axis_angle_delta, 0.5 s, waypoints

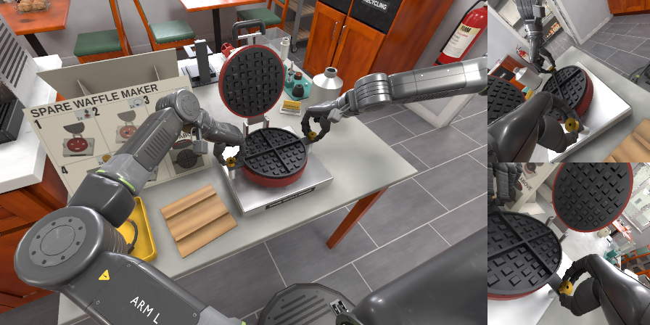R 530 -143 901, 0 0 -100, 96 27 0, 20, tips 15 29 124, 24 63 125, 6 63 126, -10 42 56, -22 41 51. L 531 134 901, 0 0 -100, 3 100 0, 20, tips 15 -29 124, 24 -64 125, 6 -64 125, -10 -42 56, -22 -42 51. Base. Camera 133 266 1394, 59 -25 -77, -39 -92 0

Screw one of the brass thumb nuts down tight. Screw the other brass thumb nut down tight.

right position: 0.0 0.0 0.1; rotation: -0.01 0.00 -1.00 62.5; gripper: 0.5; thumb: 0.2 1.5 -0.5; index: -0.1 -0.7 -0.2; middle: 0.0 -1.1 -0.5; ring: 0.0 0.0 0.0; little: 0.0 0.0 0.0
left position: 0.0 -0.1 0.0; rotation: 0.00 0.00 -1.00 62.0; gripper: 0.5; thumb: 0.1 -1.5 -0.4; index: -0.2 0.9 -0.3; middle: 0.0 0.7 -0.3; ring: 0.0 0.0 0.0; little: 0.0 0.0 0.0
base: 0.0 0.0 0.0
